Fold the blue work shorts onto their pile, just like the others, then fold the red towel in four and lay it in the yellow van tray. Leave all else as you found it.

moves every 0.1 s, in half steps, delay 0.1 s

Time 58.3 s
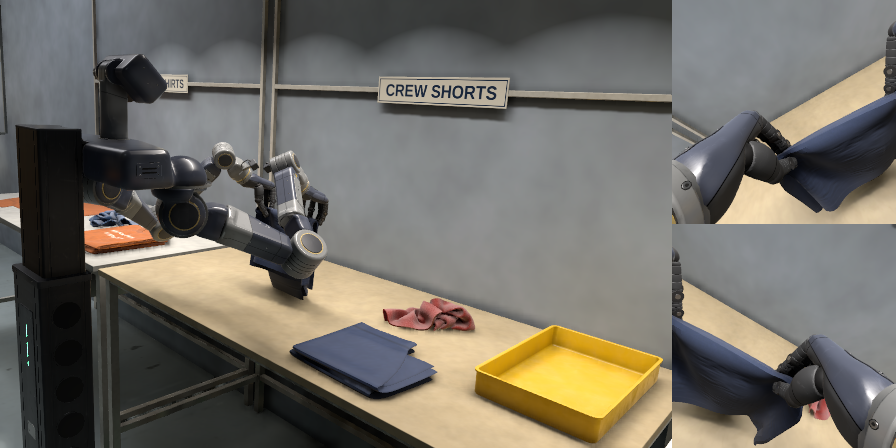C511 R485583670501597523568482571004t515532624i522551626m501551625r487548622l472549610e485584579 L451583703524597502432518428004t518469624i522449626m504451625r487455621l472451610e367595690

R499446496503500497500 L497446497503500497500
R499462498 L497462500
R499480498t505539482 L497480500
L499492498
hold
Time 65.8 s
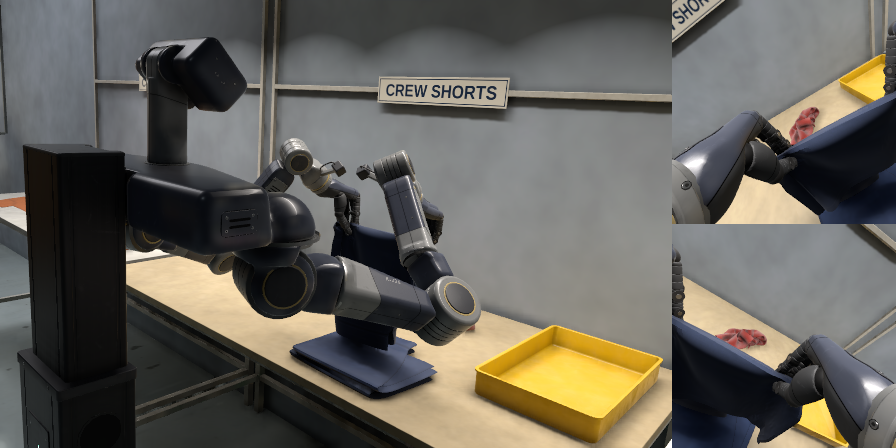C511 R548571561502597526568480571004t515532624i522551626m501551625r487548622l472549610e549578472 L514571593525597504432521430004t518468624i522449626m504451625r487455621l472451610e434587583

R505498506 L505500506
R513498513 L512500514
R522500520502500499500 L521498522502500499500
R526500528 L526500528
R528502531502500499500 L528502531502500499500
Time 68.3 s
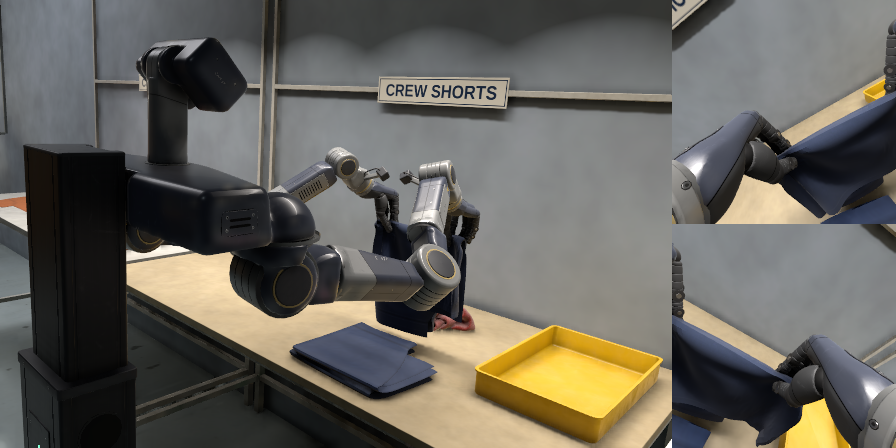C511 R576574591507595529567474570004t515533624i522551626m501551626r487548622l472549610e543569488 L542574623529595508434526430004t518468624i522449626m504451625r487455621l472451610e446574581

hold
hold
hold
hold
hold
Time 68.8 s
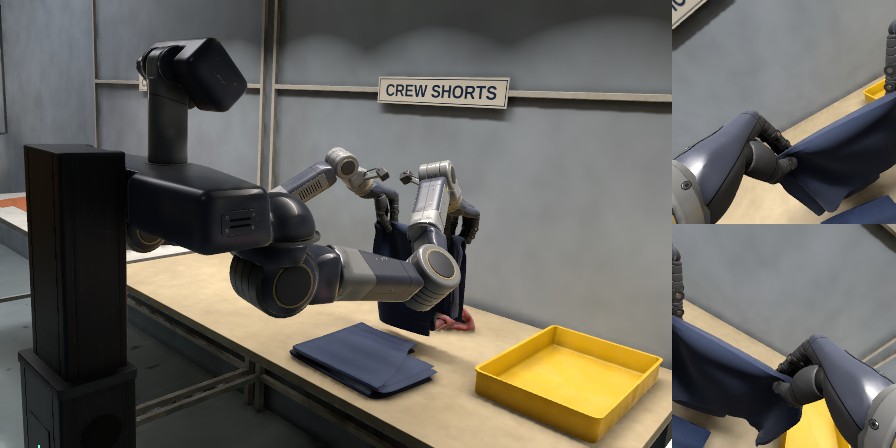C511 R576574591507595529567474570004t515533624i522551626m501551626r487548622l472549610e543569488 L542574623529595508434526430004t518468624i522449626m504451625r487455621l472451610e446575581

hold
hold
hold
hold
hold
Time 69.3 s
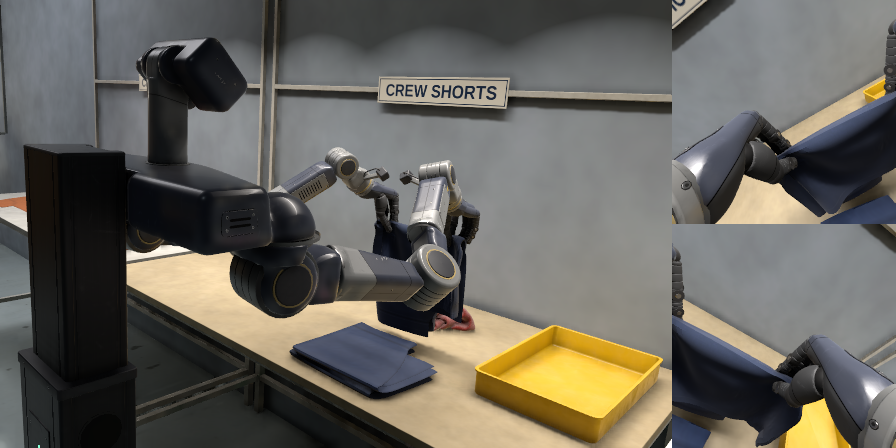C511 R576574591506595529567474570004t515533624i522551626m501551626r487548622l472549610e543569488 L542574623529595508434526430004t518468624i522449626m504451625r487455621l472451610e446575581

hold
hold
hold
hold
hold
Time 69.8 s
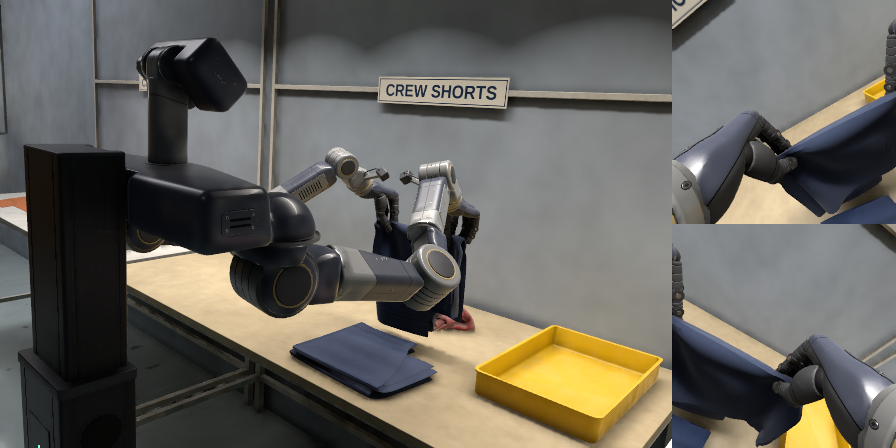C511 R576574591506595529567474570004t515533624i522551626m501551626r487548622l472549610e543569488 L542574623529595508434526430004t518468624i522449626m504451625r487455621l472451610e446575581

R497500497
R497508497 L496508498
R497518497 L496520498
R499532498502500499500 L497534500502500499500
R499544498 L497542500
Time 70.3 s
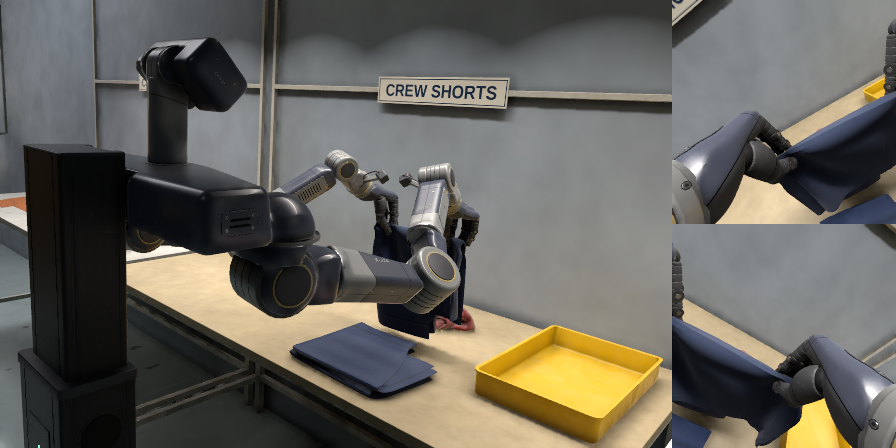C511 R576576591507595529567474570004t515533624i522551626m501551626r487548622l472549610e543570488 L542576623528596508434526430004t518468624i522449626m504451625r487455621l472451610e446576581

R496548495503500497500 L496548498503500497500
R495546494e500534482 L493546495
R487542487503500497500e502534477 L486542486502500496500
R479538478505500496500e503540472 L479538478503500495500
R473534471505500496500 L473534473505500496500
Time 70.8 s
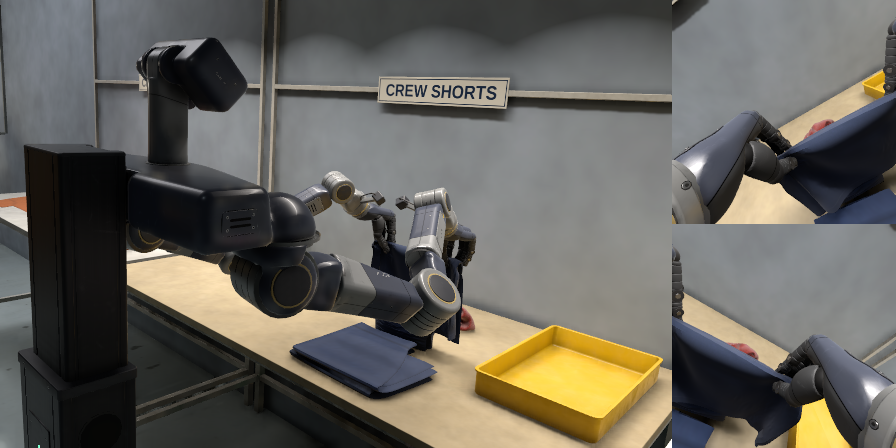C511 R575589590508595531566471569004t515533624i522551626m501551626r487548622l472549610e543580483 L541589622531595510434529430004t518468624i522449626m504451625r487455621l472451610e441587580

R472530469505500496500 L472530469505500496500
R470528468505498496500 L469528469503500497500
R469524466503498497500 L467524467503500497500
R468518464503500497500 L466520466505500496500
R468516464505500496500 L466518466505500496500e467534489
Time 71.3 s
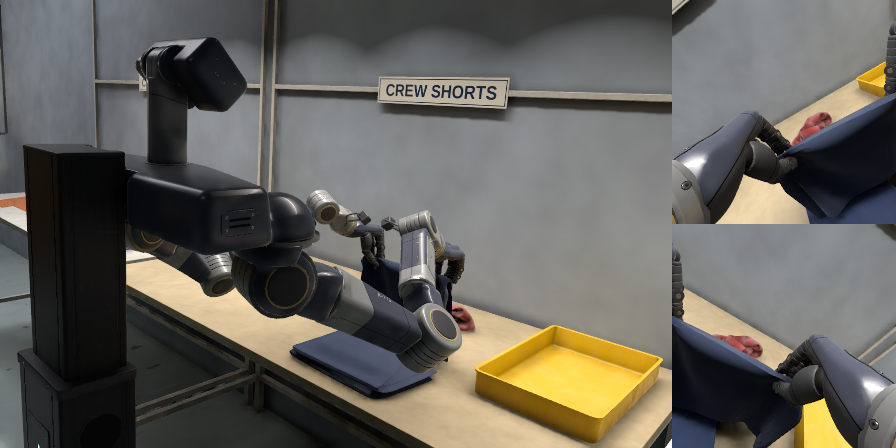C511 R567597582512593536565466568003t515533624i522551626m501551626r487548622l472549610e543592474 L533597614534593514436534432004t518468624i522449626m504451625r487455621l472451610e433600577

R465516464503500495500 L466516466503500497500
R465516464502500496500e493528470 L465516464503500497500
R468520464503500497500 L466518466503500497500
R469522466503500497500 L467522467503500497500
R469522466503500497500 L469524466503500497500
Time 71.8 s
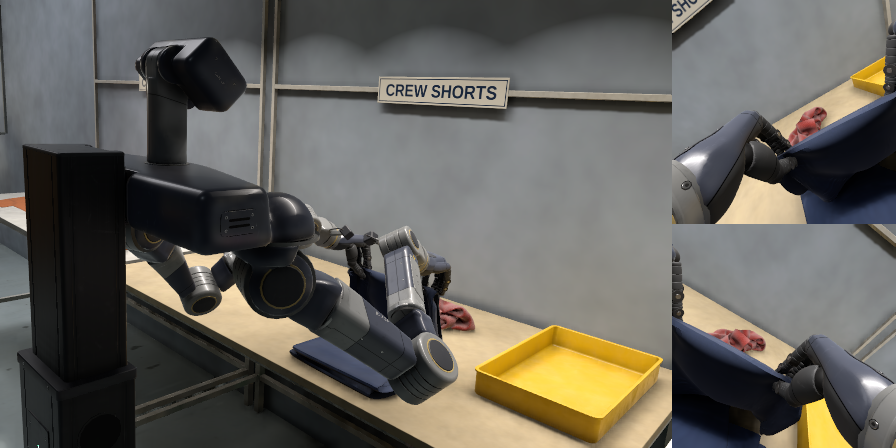C511 R559602573515591539564461567003t515533624i522551626m501551626r487548622l472549610e540602464 L524602605538591517437539433004t518468624i522449626m504451625r487455621l472451610e424611572

R469522466505500496500 L467524467505500496500
R467526467 L467524467505500496500
R469526469502500496500 L469526469503500497500
R470526468503500495500e473532465 L472526469503502497500
R470528468505500496500 L470528470505500496500
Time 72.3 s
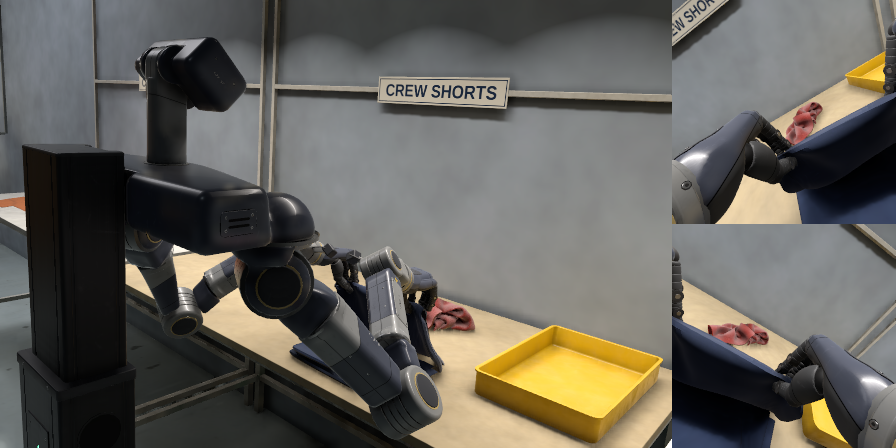C511 R550609564518589542562457565003t515533624i522551626m501551626r487548622l472549610e533612456 L516609596541589520438543434003t518468624i522449626m504451625r487455621l472451610e415621561

R472528469505500496500 L469530469505500496500
R472530469505500496500 L470528470505500496500
R472530469505500496500 L472528469505500496500
R473530471503500495500 L472532469505500496500
R473532471503498495500e438532460 L471534472506500495500
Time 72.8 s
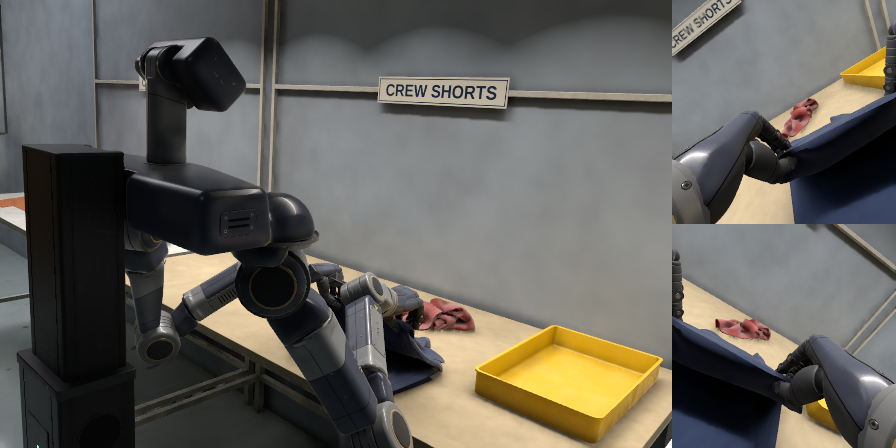C511 R543618556522586546561451563003t515533624i522551626m501551626r487549622l472549610e521623446 L509617589544587524440548436003t518468624i522449626m504451625r487455621l472451610e407630545

R472534469506498495500e427532459 L471532472505500493500
R474534469506500495500e414530462 L473532471506500495500
R474532472505500496500m504488494e411524468 L474532472506500495500
R479526478505500496500e436512473 L479526478
R484518484r501498499e466504479 L484518484503500497500
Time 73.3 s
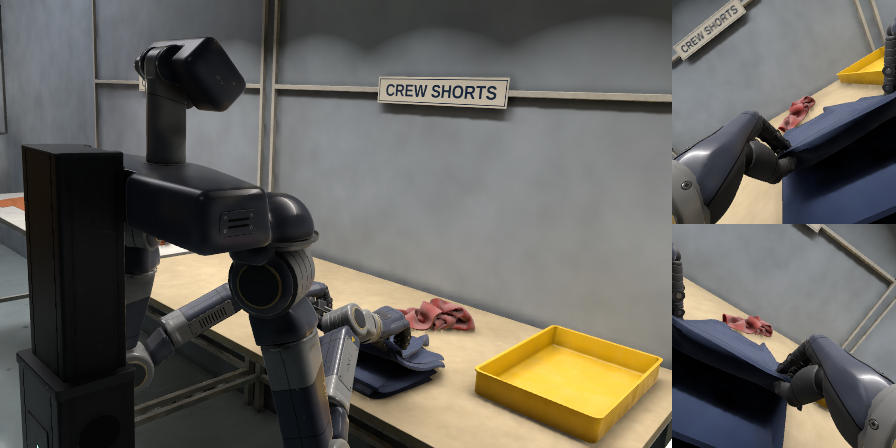C511 R536627549525583550558446561003t515533624i522552626m503552626r487549623l472549610e499631436 L502627581548583529442555439003t518468624i522449626m504451625r487455621l472451610e401634517

R492510491502500499500e487500487 L492510494
R497504497500500500500e496500495 L496504498
hold
hold
R497498497
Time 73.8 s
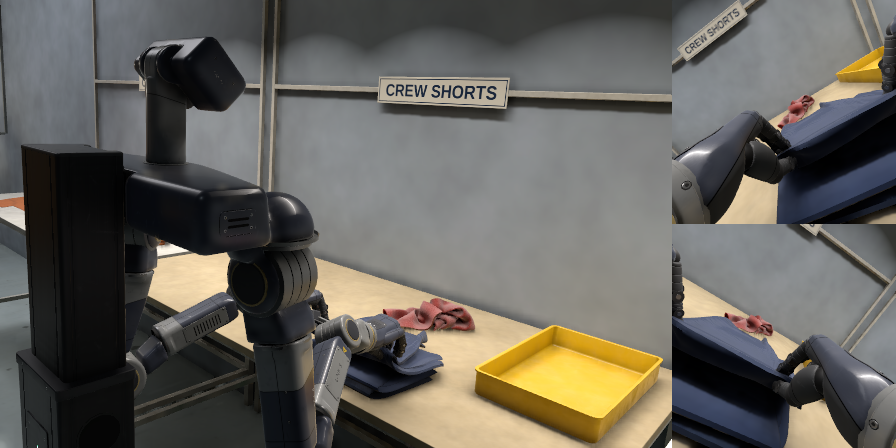C511 R534630547526582551557444560003t516533624i522551626m508552626r487549623l472549610e494632433 L500630579549582530443556440003t518468624i522449626m504451625r487455621l472451610e401633508

hold
hold
R495502497502500499500 L493500495
R491506492 L489504493502500499500
R485508489503500497500 L484508490502500496500
R480510485 L481512487502500496500
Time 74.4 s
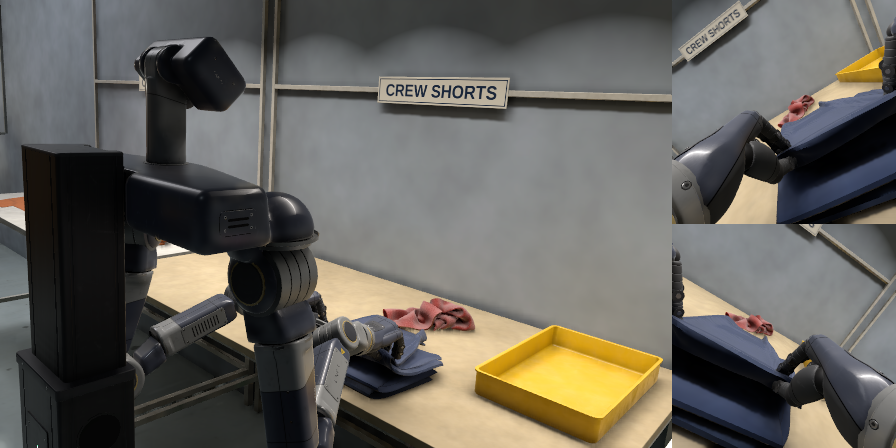C511 R533630546527581552557443560003t516533624i522551626m508552626r487549623l472549610e495631431 L499630579550581530443557440003t518468624i522449626m504451625r487455621l472451610e400633506

R477514485502500496500 L480514485503500497500e496486446
R478516487503500495500 L478516487505500496500
R478514487e521488475 L477514488
R478514487503500497500e523486478 L478514487503500497500
R481510490e520488483 L481512490
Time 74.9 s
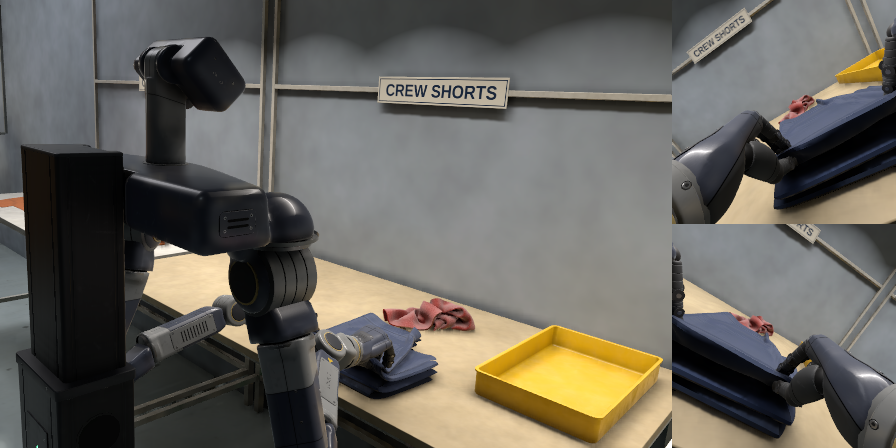C511 R528634543530579554555440558003t516533624i522551626m508552626r487549623l472549610e499628423 L494634575552579532445560442003t518468624i522449626m504451625r487455621l472451610e398629493

R488508492502500499500e517490489 L486508493502498499500
R492504496 L492504496
hold
hold
hold
R499496498t503534485i497480491m496490494r500501500l500502500 L497496500t501467486i497519491m500506496r501500499l500497500
